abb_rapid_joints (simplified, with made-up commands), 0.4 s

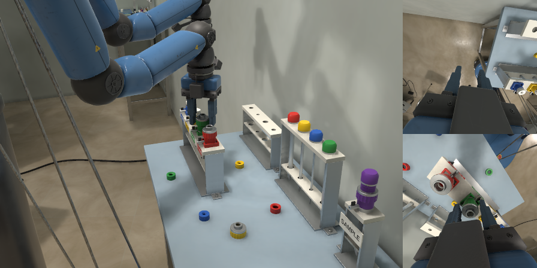R joints -39 11 89 0 -101 161, 412 53 169, 0 0 -100, -84 54 0, 45. L joints 25 19 88 0 -108 -29, 506 411 225, 0 -1 -100, -7 -100 1, 40. Torso joints 834. Base. Camera 191 -887 584, 20 88 -43, 97 -24 -4
T_ROB_R: MoveAbsJ [-38.9,11.4,89.2,0.1,-100.7,161.4], v10, fine, tool0;
T_ROB_R: g_MoveTo 44.8;
T_ROB_L: MoveAbsJ [24.7,19.4,88.1,0.2,-107.8,-28.7], v10, fine, tool0;
T_ROB_L: g_MoveTo 40.1;
Set_torso [834.5];
Set_base [0.0,0.0,0.0];

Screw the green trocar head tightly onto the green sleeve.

T_ROB_R: MoveAbsJ [-39.1,11.5,89.1,0.0,-100.8,109.4], v10, fine, tool0;
Set_base [0.1,0.2,0.0];
